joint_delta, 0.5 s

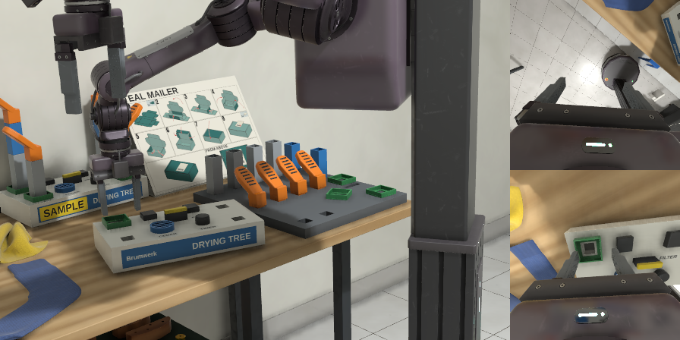R joints 81 1 -115 39 -66 13 1, 602 -77 99, 0 0 -100, -73 -68 0, 62. L joints 15 136 -5 126 -70 42 126, 335 389 432, 0 0 -100, 0 -100 0, 110. Torso joints 826. Base. Camera -279 1340 616, 36 -90 -26, -93 -36 -4

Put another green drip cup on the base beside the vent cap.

R533767571878477363639503 L500500498499500499498500 B500500500
